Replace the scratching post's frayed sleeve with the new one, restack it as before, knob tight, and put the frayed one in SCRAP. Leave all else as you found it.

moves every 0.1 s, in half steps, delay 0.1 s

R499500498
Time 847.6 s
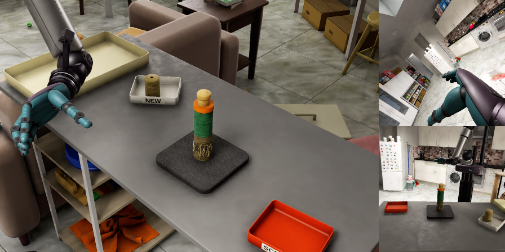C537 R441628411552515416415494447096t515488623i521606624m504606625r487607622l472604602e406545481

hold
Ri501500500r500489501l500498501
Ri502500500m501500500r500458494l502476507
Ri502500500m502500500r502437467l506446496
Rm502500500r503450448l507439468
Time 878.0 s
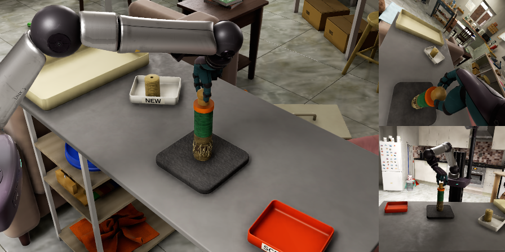C537 R511662497501600500476500597031t515524624i524569625m506570625r490543556l478542551e438595446

R500498500501522502500t499506498i500498499m500497499
R498498501500560500500t500499500i500501500m500501500
R498498501500600500500t500497500i500503500m500503500e416430511
R497498499500634500500t501496500i500505500m500505500
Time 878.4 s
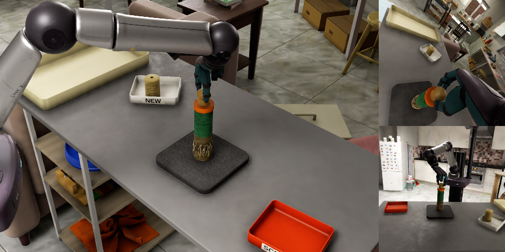C537 R512662498500600500491500600034t514521624i524570625m506570625r490543556l478542551e436593446

R496500497500650500500t501495500i500506500m500506500r500500503l500499503
R497498495500650500500t501496500r500499504
R499498494502644499500t501498500r500498507l501498506
R500496496502636499500l500499504
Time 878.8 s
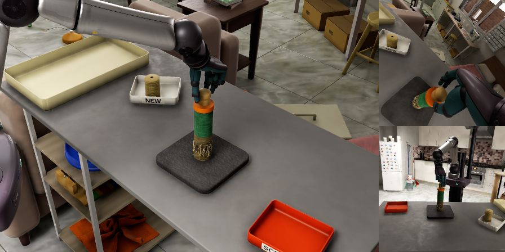C537 R511662498499600499561502579045t515516624i524576625m506576625r490542559l478541553e420581450

R501496497501632497500t500501500r500500503l500500503e412506620
R502494499501630497500r500500502l500500502
R502492499500634496500i499501500r500500502
R502490499498638496500
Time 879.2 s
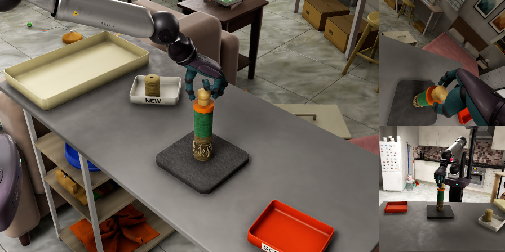C537 R511663498497600500597502522045t515517624i524576625m506577625r490541564l478540558e407580465

R502488499497646495500r500500502l501500501e466614669
R502488499496652496500e500634652
R500490500496658496500
R496494502496654497500t500505500i500496500m500496500l500499501
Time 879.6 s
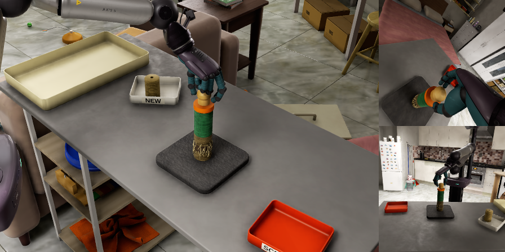C537 R512662497498600501586502450045t515517624i523577625m506577625r490541566l479540559e400594489

R496498500496616497500t500512500i500489500m500489500
R495500498497568499500i500489500m500489500
R495500498497526499500t500502500i500501500m500501500r500500499
R495500498498500501500t502508497i500502499m500500498r500500497l500501498
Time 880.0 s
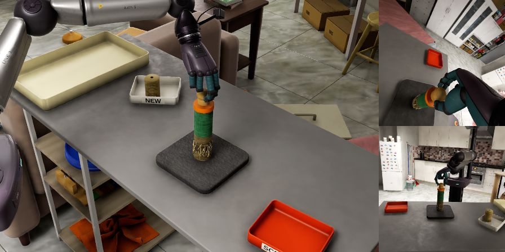C537 R512662498500600501545501411032t514522625i524569625m506570626r490541566l479539560e410610499

R496500497498456501500t502515496i499498499m500496497l501500497
R498498496500410500500t502516496i499495499m500494498r500500497l501501497
R498498496500372500500t501517496i499492499m500492498r500500497l501501497
R498498496500354500500r500500497
